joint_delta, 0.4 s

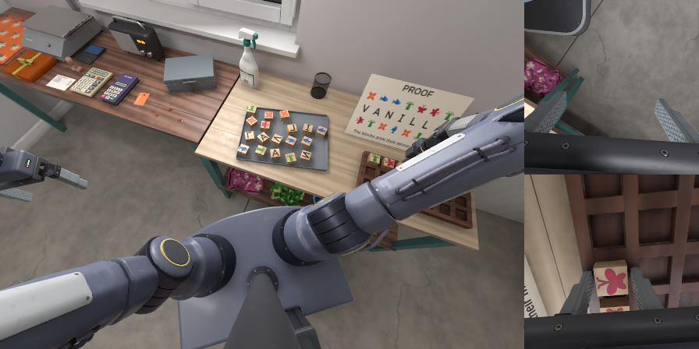R joints 75 29 7 91 -16 42 -113, 212 -632 37, 0 0 -100, -81 59 0, 46. L joints 26 -10 0 105 -18 76 -23, 289 411 295, 0 0 -100, 0 100 0, 110. Torso joints 426. Base. Head -14 66. Camera 29 -16 709, 40 -10 -91, -25 -97 0

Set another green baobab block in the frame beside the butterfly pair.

R497468504505506527500496 B500500500
